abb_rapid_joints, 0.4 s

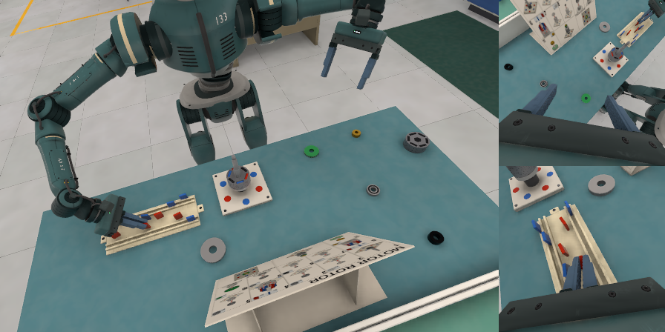R joints 49 68 -67 79 -59 62 -84, 469 -350 863, 15 63 -76, 97 -23 0, 6. L joints 89 80 -61 113 -69 86 -19, 415 302 1158, 29 -42 -86, -83 -56 0, 90. Torso joints 423. Base. Camera 935 -53 1591, -61 9 -79, 28 95 -11
T_ROB_R: MoveAbsJ [49.3,68.2,-67.3,79.1,-58.9,61.8,-84.4], vmax, fine, tool0;
T_ROB_R: g_MoveTo 5.6;
T_ROB_L: MoveAbsJ [88.6,79.6,-61.5,112.7,-68.8,86.0,-18.6], vmax, fine, tool0;
T_ROB_L: g_MoveTo 90.1;
Set_torso [423.4];
Set_base [0.0,0.0,0.0];

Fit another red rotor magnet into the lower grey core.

T_ROB_R: MoveAbsJ [52.8,73.1,-67.7,97.3,-67.3,52.5,-59.7], vmax, fine, tool0;
T_ROB_R: g_MoveTo 0.0;
Set_base [-0.1,0.0,0.0];
